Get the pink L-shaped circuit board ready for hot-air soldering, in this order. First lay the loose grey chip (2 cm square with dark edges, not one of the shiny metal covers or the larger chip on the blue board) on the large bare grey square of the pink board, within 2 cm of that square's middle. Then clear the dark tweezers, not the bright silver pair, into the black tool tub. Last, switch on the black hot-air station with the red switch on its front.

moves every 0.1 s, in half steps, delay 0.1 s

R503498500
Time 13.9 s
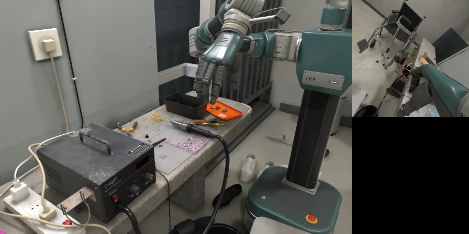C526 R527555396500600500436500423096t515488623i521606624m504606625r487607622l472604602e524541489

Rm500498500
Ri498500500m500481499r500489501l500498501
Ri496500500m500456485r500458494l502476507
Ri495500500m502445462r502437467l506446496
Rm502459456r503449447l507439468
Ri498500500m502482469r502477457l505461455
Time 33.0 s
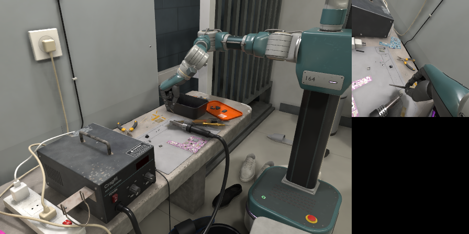C526 R491603488499600500400499505000t516541624i520552626m506545563r490542556l478542551e540553567

R530498563500464500500e586534570
R531498565500462500500e592538562
R531498565500462500500
R531496562500462500500t505514495
R532498566502466499500
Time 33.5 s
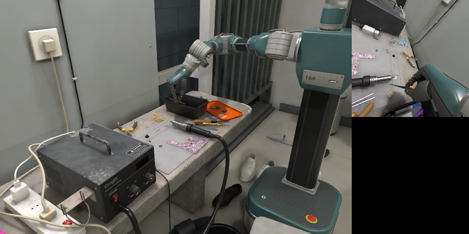C526 R499603506499600499404499471000t517540624i520552626m506545563r490543556l478542551e563562586

R534498572502472499500e590518533
R534506575500484500500e594520528
R534516572e590516521
R526536556e567492514
R516554533e540466512
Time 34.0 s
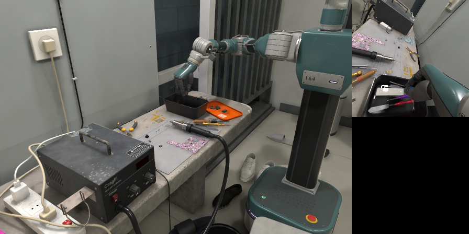C526 R508604525499600499412499452000t518540624i520552626m506545563r490543556l478542551e587566595

R506556513e511456507
R502550503e494462502
R500538497e487472500
R502528496e489484499
R502516496e490492497
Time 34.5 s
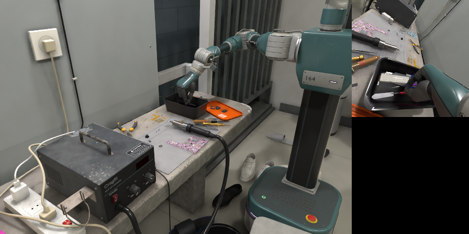C526 R510617530499600500412499452000t518540624i520552626m506545563r490543556l478542551e591557597

hold
hold
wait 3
R499498498
hold
hold
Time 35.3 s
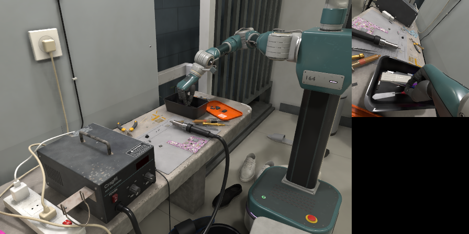C526 R509619529499600500412499452000t518540624i520552626m506545563r490543556l478542551e591556596

hold
Rt503508497i499490496
Rt501501500i500498500
Rt500499500i500501500
Rt500499500i501501500
Rt500498500i500502500
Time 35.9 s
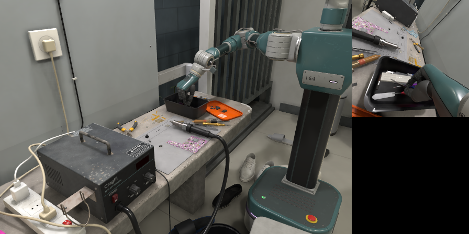C526 R509619529499600500412499452000t518539625i520553626m506545563r490543556l478542551e590556596

Rt500498500i500502500
Rt499493499i499508499m500499503r500499502l500499501
Rt498493500i497508499m500499507r500497504l501497503
Rt498495500m500498507r500498506l501498505
Rt498500500i497501500m500500506r500499503l500500504
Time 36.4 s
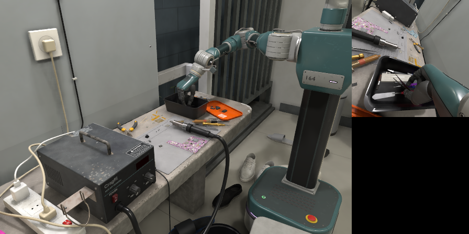C526 R509619529499600500412499452004t517532624i519560625m506544566r490541558l478540553e590556596

R502490499t499502500i499499500m500500502r500500502l500500503
R502466499i499498500m500500502r500500502e498466501
R501440492m500500502l500500502
R501420476r500500502l501500502
R500422454m500501502r500500502
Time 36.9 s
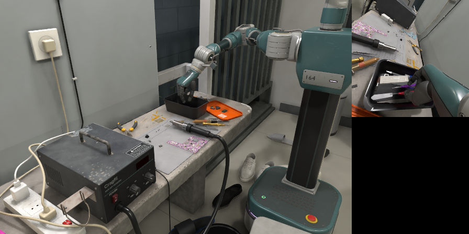C526 R510612529499600500412499452004t515533624i516561625m506543572r490540563l478539558e591551597

R498450423r500500502
R495480397m500500501r500500502l500500501e407504476
R495494387e393510465
R495498387501498502500e389512455
R495498387503496508500
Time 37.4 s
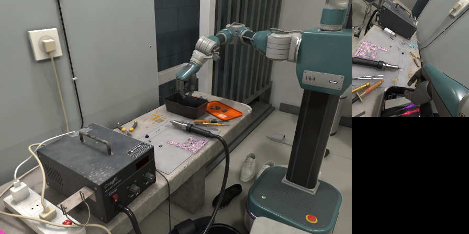C526 R509601508499600500412499452004t515533624i516561625m506544574r490540566l479539560e573549591

R496500386506492513500
R499502386509486521500
R501500388511482524500
R501500388513482526500
R501500388513482526500
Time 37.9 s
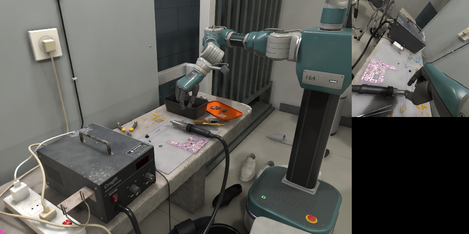C526 R507601478486599506418491444004t515533624i516561625m506543574r490540566l478539560e544550572

R501500388511482527500
R501500388511482527500
R502502389511480527500
R502500389513480526500e460508381
R502500389513482526500e468502382
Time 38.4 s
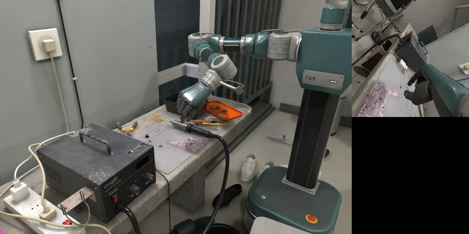C526 R506601448461591512432480429004t515533624i516561625m506543574r490540566l478539560e524554541

R499498389511482527500e480504384
R495502390511482527500e489506389
R490504391511480527500
R484506393511480527500
R477508396511480527500
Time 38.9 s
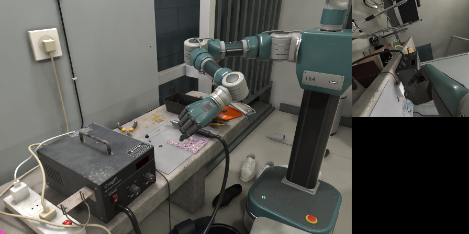C526 R503601418438578513451475417004t515533624i516561625m506543574r490540566l478539560e520555510

R468512398513480526500
R460514401513482526500
R453516405511482527500e529428395
R444514409511480527500e540422392
R434514417510480525500e546454397
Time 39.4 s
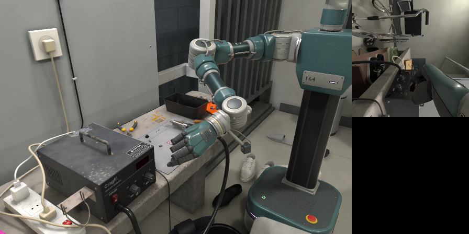C526 R494605390420559510472476407004t515533624i516561625m506543574r490540566l478539560e524549484

R431518422510482523500e551484406
R430516428508486517500e546518420
R436514436504490512500
R444514448
R454510457e530570464
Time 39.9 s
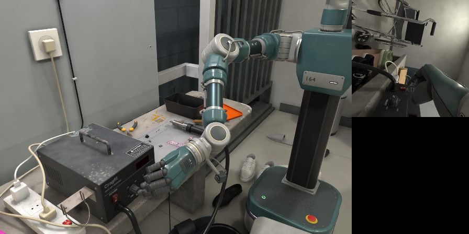C526 R476608369409542502489481402004t515533624i516561625m506543574r490540566l478539560e537547461

R466508470e528562471
R475510484e525550477
hold
R498502501
hold
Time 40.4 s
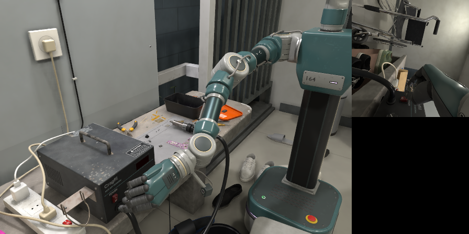C526 R467610361409542502490481402004t515533624i516561625m506543574r490540566l478539560e543559454

hold
hold
hold
R502498506
hold
R504496505
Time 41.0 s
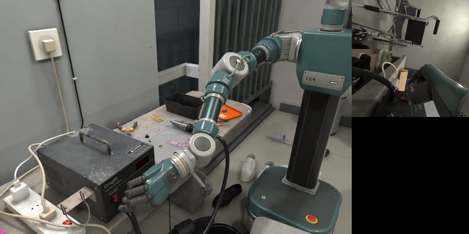C526 R467610362409542501490481402004t515533624i516561625m506543574r490540566l478539560e543559455

hold
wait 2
Rt508503500i499507501m500500502
Rt532517495i499529500m499502519r500497508l500499502
Rt547534481i502557490m497536548r498515541l499503521
Rt541548465i508565478m495589538r492562552l491530543
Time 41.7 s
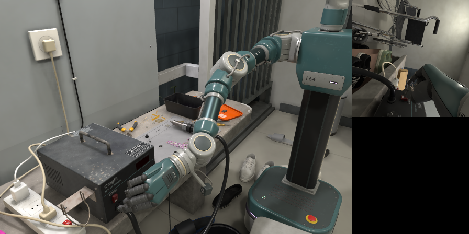C526 R467610362409542501490481402005t527537624i515571627m506543580r490539568l478539560e542559455

Rt514553457i509548477m499604505r493597526l484568533
Rt493540467i508523484r495589490l482579503
Rt496518482i505508493m502523487r499548477l487553483
Rt496504496i501496503m501503497r500515487
Rt499490507i493472520m500470517r500489508l499501498
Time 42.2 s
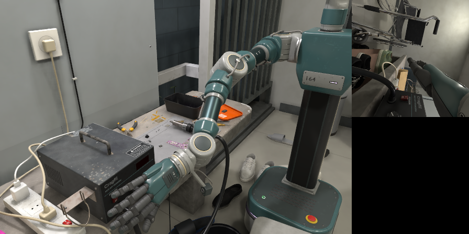C526 R467610362409542501490481402028t561601576i525638603m504650606r483641602l460617592e542559455

Rt490476514i491437526m500426513r503440520l504472515
Rt479463511i494422516m501403477r506405494l513432507
Rt467457499i498438503m502429451r507417460l518425476
Rt472467493r502458452l512450459
Rt482480493i500493498l507486466
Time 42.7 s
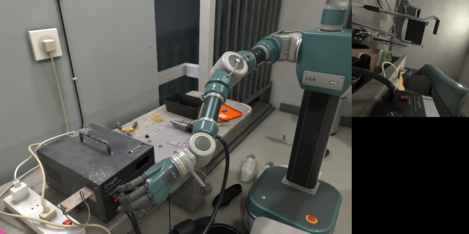C526 R467610362409542501490481402000t540565588i517556627m505548594r489549598l470553594e542559455

Rt492492496i500498499m501499495l503499487
Ri500498500r500500494l501500495
R498498507t498498499i500499500
R491500517
R487500523
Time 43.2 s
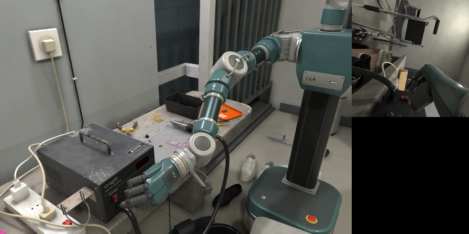C526 R467610362409542501490481402000t522545581i517549625m507543574r490540567l478538560e542559455

R488498520
R488496514
R492496509
R495494507
R497494505
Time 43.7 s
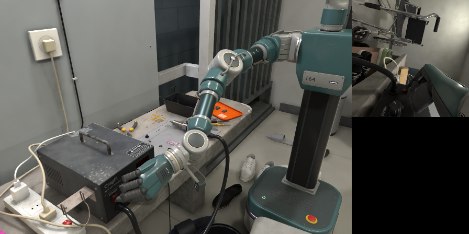C526 R463610366409542501490481402000t521544580i517548625m507543574r490540566l478538559e539557458

R498492507
R496490508
R495488507i500499500
R495486507
R493488508
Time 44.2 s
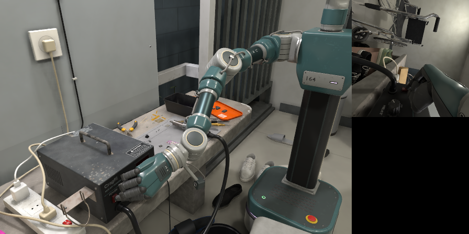C526 R463609366409542501490481402000t521544580i517548625m507543574r490540566l478538559e539556459

hold
hold
R495494507
hold
hold
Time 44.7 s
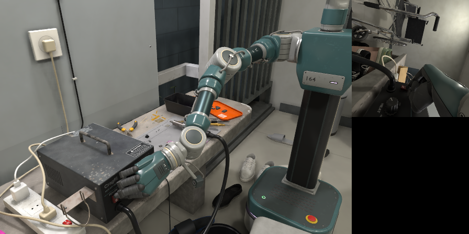C526 R462608367409542501490481402000t521544580i517548625m507543574r490540566l478538559e538556460

R500494503
R498494504
hold
R499494506
hold
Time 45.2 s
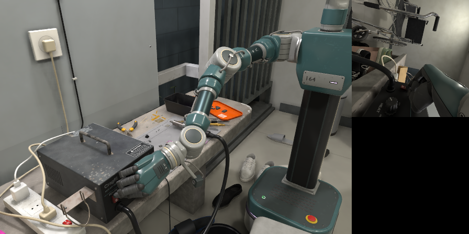C526 R462608367409542501490481402000t521544580i517548624m507543574r490540566l478538559e538556460

hold
R520496490
R543496474
R559498461
R557498463
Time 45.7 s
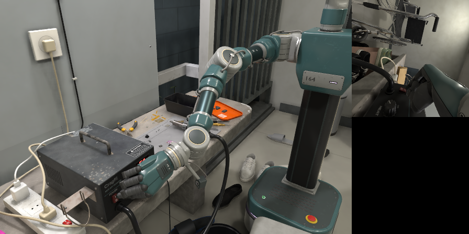C526 R465607365409542501490481402000t521544580i517547624m507543574r490540566l478538559e539555458

R548498470
R535498477
R518498491
hold
R502498503
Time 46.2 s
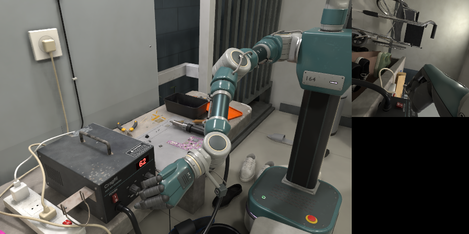C526 R476607357409542501490481402000t521544580i517547624m507543574r490540566l478538559e544555453

R503498500
hold
hold
hold
hold
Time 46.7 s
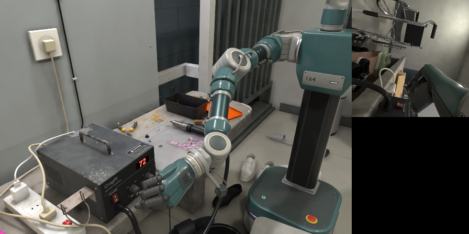C526 R476607358409542501490481402000t521544580i517547624m507543574r490540566l478538559e544555453

hold
hold
hold
hold
hold
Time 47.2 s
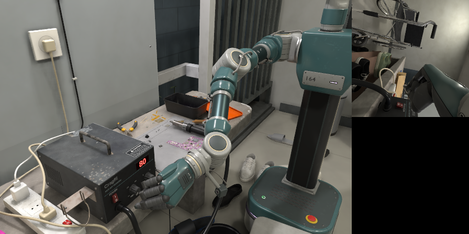C526 R476607358409542501490481402000t521544580i517547624m507543574r490540566l478538559e544555453

hold
hold
hold
hold
hold
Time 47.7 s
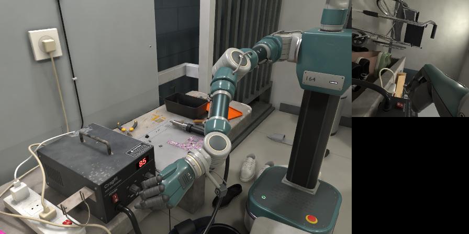C526 R476607358409542501490481402000t521544580i517547624m507543574r490540566l478538559e544555453

hold
hold
hold
hold
hold
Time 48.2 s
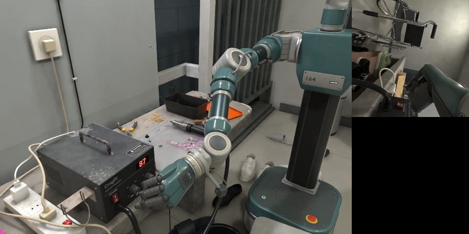C526 R476607358409542501490481402000t521544580i517547624m507543574r490540566l478538559e544555453

done
